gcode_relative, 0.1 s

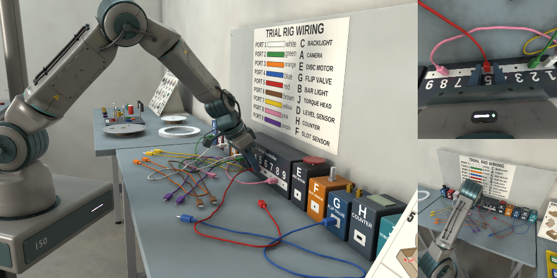R 540 410 897, 39 31 -87, -61 79 1, 27. Base. Camera 768 -618 1237, -33 91 -24, 94 34 0

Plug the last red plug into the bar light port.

G91 G1 X-3.8 Y-4.9 Z7.8 A0.0 B0.0 C1.0 S26.8
